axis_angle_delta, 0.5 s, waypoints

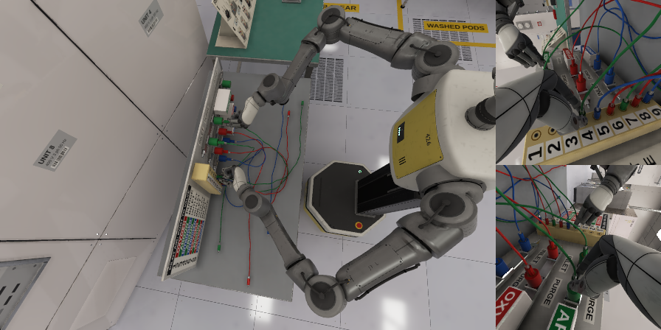R 758 -68 1039, 86 1 -51, -1 100 1, 0, tips 17 39 135, 17 61 137, 7 49 68, -11 47 60. L 759 160 973, 87 0 -50, 0 100 0, 0, tips 16 -38 134, 19 -60 136, 7 -49 68, -11 -46 60. Base. Camera 546 369 1877, 12 -29 -95, -98 -16 -7

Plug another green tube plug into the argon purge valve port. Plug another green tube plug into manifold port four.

right position: 0.5 -0.2 0.0; rotation: -0.29 -0.45 -0.84 0.3; thumb: 0.4 2.6 -1.0; index: 0.5 -2.8 -1.2; middle: 0.0 0.0 0.0; ring: 0.0 0.0 0.0
left position: 0.3 0.1 0.1; rotation: 0.28 -0.28 0.92 0.2; gripper: 0.0; thumb: -0.3 -3.5 -1.6; index: 0.5 3.5 -1.9; middle: 0.0 0.0 0.1; ring: 0.0 0.0 0.0
base: 0.0 0.0 0.0
